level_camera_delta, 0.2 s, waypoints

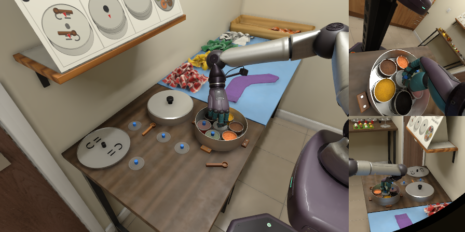R 166 569 586, 1 100 -4, 2 -4 -100, 4, tips 15 39 124, 24 59 125, 6 57 125, -10 43 56, -22 42 51. Base. Camera 1465, -2 67 74, 100 3 0

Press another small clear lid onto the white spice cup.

R501501501499500500499t500498500i500501500m500501500r500499500l501499501 B500500500
